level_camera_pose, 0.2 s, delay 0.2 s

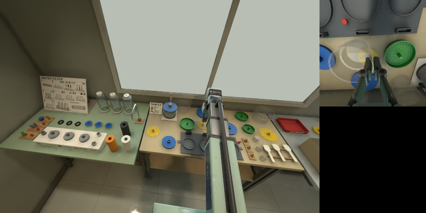R 318 676 599, 0 100 1, -99 0 14, 4. Base. Camera 801, 0 67 74, 100 0 0
R579669400500600501401500514004 B500500500

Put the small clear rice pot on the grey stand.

R556668382500600501401500514000
